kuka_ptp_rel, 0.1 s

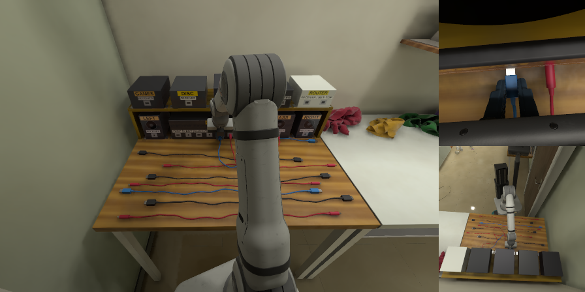R joints 12 26 103 -6 29 14, 647 -134 818, 35 -13 -93, -35 -94 0, 15. Torso joints 319. Base. Head -21 41. Camera 2 120 1359, 70 -27 -66, -36 -93 0

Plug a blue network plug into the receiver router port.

PTP_REL {A1 0.12, A2 0.82, A3 -1.13, A4 0.18, A5 0.36, A6 -0.28}
GRIP(0.0)
